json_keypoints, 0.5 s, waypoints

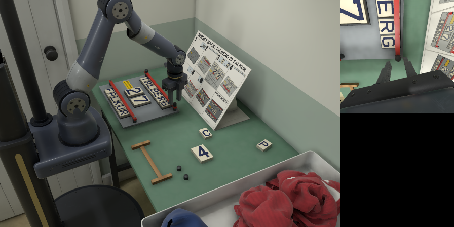R 498 20 73, 0 1 -100, 97 25 0, 36. Base. Camera -65 -1043 925, 36 71 -61, 89 -45 0
{"arm": {"points": [497.3, 19.0, 192.7, 470.5, 12.7, 72.6, 524.5, 26.7, 72.8]}, "base": [0.0, 0.0, 0.000]}

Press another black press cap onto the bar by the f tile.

{"arm": {"points": [431.9, -149.4, 196.7, 405.0, -155.6, 76.6, 459.0, -141.7, 76.7]}, "base": [-0.1, 0.0, 0.000]}
